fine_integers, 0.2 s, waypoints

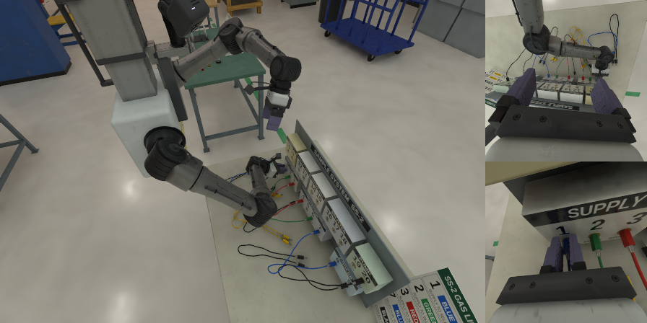R 523 -49 85, 88 0 -47, 0 -100 0, 15. L 401 -165 524, -34 -21 -92, 17 94 -28, 94. Base. Camera 175 -768 1033, 13 66 -74, 96 -26 -6
52298,-4864,8539,-26968,-11,-16097,1461,40060,-16531,52379,-3106,-27767,3626,9400,0,0,0

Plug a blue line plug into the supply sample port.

52235,-4930,8534,-26909,22,-16179,2961,40101,-16539,52404,-3107,-27774,3631,9400,-9,0,-1
